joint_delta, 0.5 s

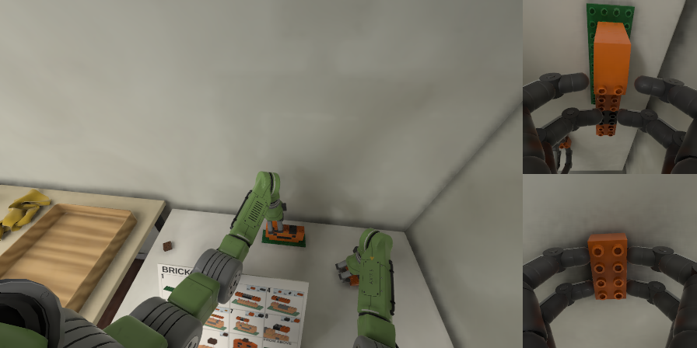R joints 14 -6 33 66 142 114 28, 466 -298 746, -1 0 -100, -18 98 0, 29, tips 19 -23 131, 18 22 131, -18 22 131, -18 -22 131. L joints -16 24 24 52 151 116 -19, 593 4 848, 4 -19 -98, 100 5 3, 39, tips 17 29 130, 18 -26 130, -18 -14 127, -18 15 127. Torso joints 733. Base. Camera 116 10 1585, 72 9 -69, 13 -99 0

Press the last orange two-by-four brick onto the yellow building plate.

R405508575489438609344482t500515492i500478487m500478488r500523487 L526369663571229765582516t501507505i500490506m500479508r500520508 B500500500
